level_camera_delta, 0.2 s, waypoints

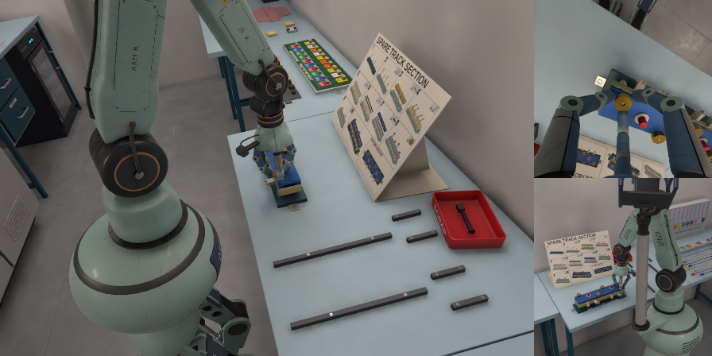R -49 588 734, -1 100 0, -16 0 99, 31, tips 0 -23 146, 20 12 147, -20 12 147. Base. Camera 677, -8 63 77, 99 13 0

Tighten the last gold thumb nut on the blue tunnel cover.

R500500500500443500499t500500500i500500500m500499499 B500500500
